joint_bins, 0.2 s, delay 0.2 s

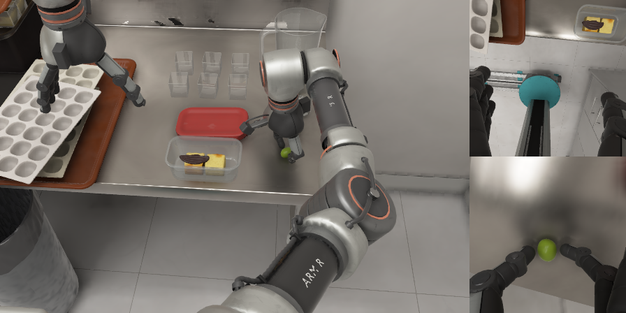R joints 63 33 -53 50 -126 89 160, 702 -371 22, 5 -9 -99, 87 50 0, 29, tips 0 -24 145, 23 98 133, 0 22 147, -23 98 133. L joints 98 5 -81 66 -86 102 -27, 557 -41 300, 0 0 -100, 0 -100 0, 126, tips 0 76 145, 23 -74 147, 0 -74 147, -23 -74 147. Torso joints 683. Camera 7 -334 817, 64 7 -76, 8 -100 -3

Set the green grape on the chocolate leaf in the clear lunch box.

128 128 128 128 128 128 128 11 128 130 128 128 128 128 128 126 128 128 128 128 128 128 128 128 128 128 128 255 128 128 128 128 128 128 128 128 128 128 128 128 128
